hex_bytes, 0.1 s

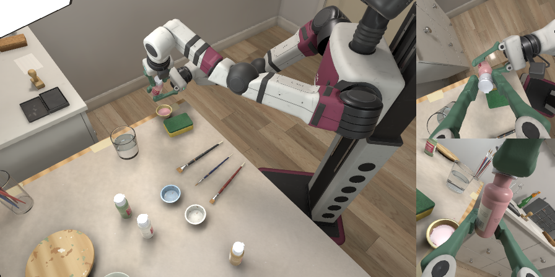R -193 734 800, -79 14 -60, -60 -42 69, 24. L -164 648 777, -17 91 39, 88 -4 48, 25. Camera 819, 1 78 63, 100 -1 0

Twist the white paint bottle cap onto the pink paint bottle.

800800800800800800D4780580B80980A7FB7FDD4F
